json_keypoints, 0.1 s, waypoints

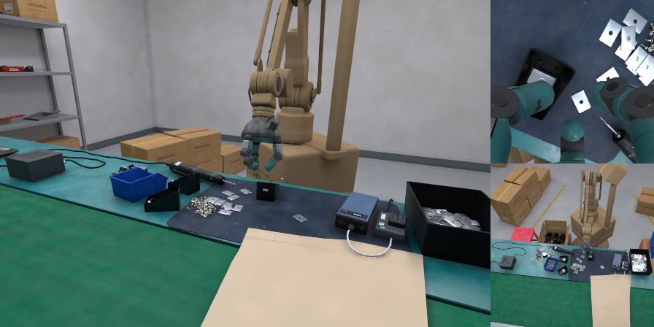R 339 318 97, 21 29 -93, 78 -63 -2, 36, tips 0 -28 120, 24 14 119, -25 14 120. Camera 656 980 342, -37 -87 -32, -92 38 2
{"arm": {"points": [313.8, 283.7, 209.6, 316.9, 336.0, 98.1, 360.4, 301.0, 96.9], "thumb": [0.0, -28.3, 119.8], "index": [24.5, 14.1, 119.5], "middle": [-24.5, 14.2, 119.6]}}

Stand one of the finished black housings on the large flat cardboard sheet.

{"arm": {"points": [313.9, 285.3, 200.3, 317.7, 336.9, 88.8, 359.6, 303.3, 87.6], "thumb": [0.0, -27.3, 119.8], "index": [24.2, 13.8, 119.1], "middle": [-23.5, 14.2, 119.6]}}
